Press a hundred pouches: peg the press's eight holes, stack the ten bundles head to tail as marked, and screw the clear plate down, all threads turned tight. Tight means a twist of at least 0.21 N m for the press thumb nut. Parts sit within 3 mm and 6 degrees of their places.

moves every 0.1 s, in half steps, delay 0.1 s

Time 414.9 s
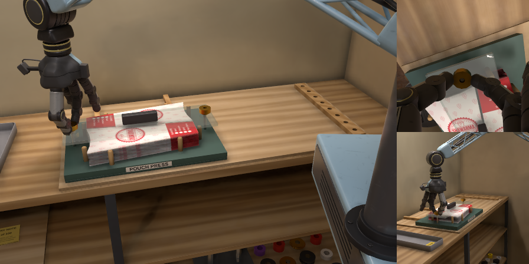C529 R423622480501600500516499599023t500474675i530603674m500521677r470596676e510502423

hold
hold
R502504500498508500500
R502506500498512500500
R502506500500510500500
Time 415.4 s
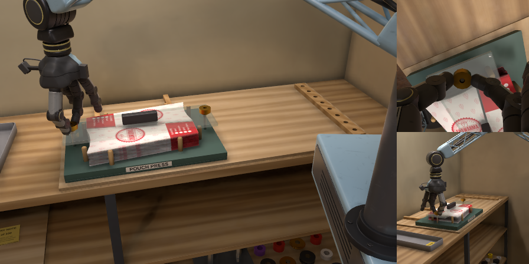C529 R423622480501600500523500597023t500475675i530603674m500521676r470596676e510502423

R502504500500506500500
hold
hold
R502506500500508500500
R502506500500512500500
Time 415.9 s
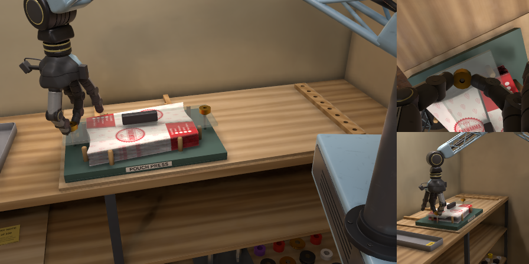C529 R423622480501600500525500597023t500475675i530603674m500521676r470596676e510502422

hold
hold
R500500500500500500500
hold
hold
